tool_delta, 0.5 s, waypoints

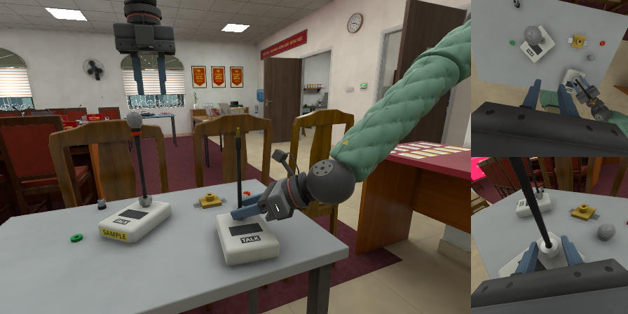R 6 249 485, -84 42 33, 37 0 93, 46. L -179 -28 505, 0 100 0, 96 0 28, 34. Camera 316, -1 25 97, 100 3 0

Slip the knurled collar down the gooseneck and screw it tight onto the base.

R499501502573500466500 L500500500500500500500
